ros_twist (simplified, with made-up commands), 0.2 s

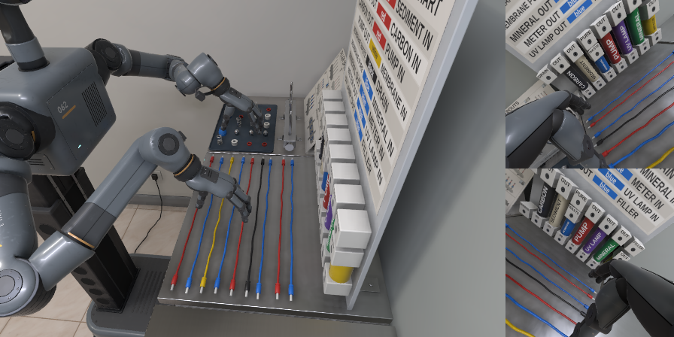R 519 -169 214, 0 0 -100, 100 0 0, 96, tips 17 -13 122, 29 106 123, 6 107 125, -18 107 121. L 518 172 211, -1 1 -100, -100 1 1, 96, tips 17 13 122, 29 -106 123, 6 -107 125, -18 -107 121. Base. Camera 667 -664 791, -10 74 -67, 99 11 -3

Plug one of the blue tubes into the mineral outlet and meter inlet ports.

right_twist: {linear: {x: 0.000, y: 0.000, z: 0.000}, angular: {x: 0.00, y: 0.00, z: 0.00}}
right_gripper: {position: 0.096}
right_thumb: {thumb_x: 0.000, thumb_y: 0.000, thumb_z: 0.000}
right_index: {index_x: 0.000, index_y: 0.000, index_z: 0.000}
right_middle: {middle_x: 0.000, middle_y: -0.070, middle_z: -0.005}
right_ring: {ring_x: 0.002, ring_y: -0.037, ring_z: 0.005}
left_twist: {linear: {x: 0.000, y: 0.000, z: 0.000}, angular: {x: 0.00, y: 0.00, z: 0.00}}
left_gripper: {position: 0.096}
left_thumb: {thumb_x: 0.000, thumb_y: 0.000, thumb_z: 0.000}
left_index: {index_x: 0.000, index_y: 0.000, index_z: 0.000}
left_middle: {middle_x: 0.000, middle_y: 0.000, middle_z: 0.000}
left_ring: {ring_x: 0.000, ring_y: 0.000, ring_z: 0.000}
cmd_vel: {linear: {x: 0.000, y: 0.000}, angular: {z: 0.00}}
